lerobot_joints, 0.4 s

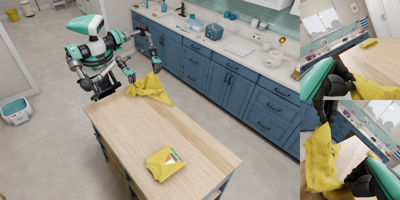R joints 67 9 -73 114 14 -100 70, 441 113 125, 25 3 -97, 95 18 25, 0, tips 15 44 124, 22 53 126, 4 48 126, -13 47 122, -28 49 109. L joints 68 93 -66 121 81 -23 24, 516 287 176, 35 -34 -87, -89 17 -42, 0, tips 15 -42 125, 21 -55 127, 4 -49 126, -13 -47 122, -27 -49 109. Torso joints 259. Base. Camera 1639 -553 1200, -59 41 -69, 60 80 -5
{"right_j1.pos": 67.0, "right_j2.pos": 9.1, "right_j3.pos": -73.4, "right_j4.pos": 113.6, "right_j5.pos": 14.1, "right_j6.pos": -99.6, "right_j7.pos": 70.1, "right_grip.pos": 0, "right_thumb_x.pos": 15.1, "right_thumb_y.pos": 44.4, "right_thumb_z.pos": 123.7, "right_index_x.pos": 21.7, "right_index_y.pos": 52.8, "right_index_z.pos": 126.3, "right_middle_x.pos": 4.0, "right_middle_y.pos": 47.9, "right_middle_z.pos": 125.9, "right_ring_x.pos": -13.0, "right_ring_y.pos": 47.4, "right_ring_z.pos": 121.6, "right_little_x.pos": -28.0, "right_little_y.pos": 48.5, "right_little_z.pos": 109.2, "left_j1.pos": 68.5, "left_j2.pos": 92.9, "left_j3.pos": -66.3, "left_j4.pos": 120.8, "left_j5.pos": 81.3, "left_j6.pos": -22.5, "left_j7.pos": 24.5, "left_grip.pos": 0, "left_thumb_x.pos": 15.1, "left_thumb_y.pos": -41.6, "left_thumb_z.pos": 125.2, "left_index_x.pos": 21.4, "left_index_y.pos": -54.6, "left_index_z.pos": 126.6, "left_middle_x.pos": 3.6, "left_middle_y.pos": -48.7, "left_middle_z.pos": 126.3, "left_ring_x.pos": -12.8, "left_ring_y.pos": -47.1, "left_ring_z.pos": 122.0, "left_little_x.pos": -27.5, "left_little_y.pos": -48.7, "left_little_z.pos": 109.0, "t1.pos": 258.9, "forward.pos": 0.0, "left.pos": 0.0, "turn_left.pos": 0.0}

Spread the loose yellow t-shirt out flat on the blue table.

{"right_j1.pos": 67.0, "right_j2.pos": 9.1, "right_j3.pos": -73.4, "right_j4.pos": 113.6, "right_j5.pos": 14.1, "right_j6.pos": -99.6, "right_j7.pos": 70.1, "right_grip.pos": 0, "right_thumb_x.pos": 22.3, "right_thumb_y.pos": 88.7, "right_thumb_z.pos": 92.7, "right_index_x.pos": 18.1, "right_index_y.pos": 22.0, "right_index_z.pos": 110.4, "right_middle_x.pos": 5.1, "right_middle_y.pos": 33.1, "right_middle_z.pos": 117.1, "right_ring_x.pos": -13.0, "right_ring_y.pos": 47.4, "right_ring_z.pos": 121.6, "right_little_x.pos": -28.0, "right_little_y.pos": 48.5, "right_little_z.pos": 109.2, "left_j1.pos": 68.5, "left_j2.pos": 92.8, "left_j3.pos": -66.2, "left_j4.pos": 120.8, "left_j5.pos": 81.2, "left_j6.pos": -22.6, "left_j7.pos": 24.5, "left_grip.pos": 0, "left_thumb_x.pos": 23.0, "left_thumb_y.pos": -91.1, "left_thumb_z.pos": 92.6, "left_index_x.pos": 18.2, "left_index_y.pos": -24.5, "left_index_z.pos": 111.1, "left_middle_x.pos": 5.5, "left_middle_y.pos": -33.6, "left_middle_z.pos": 117.3, "left_ring_x.pos": -12.8, "left_ring_y.pos": -47.0, "left_ring_z.pos": 122.0, "left_little_x.pos": -27.9, "left_little_y.pos": -49.4, "left_little_z.pos": 108.9, "t1.pos": 258.9, "forward.pos": 0.1, "left.pos": 0.1, "turn_left.pos": 0.0}
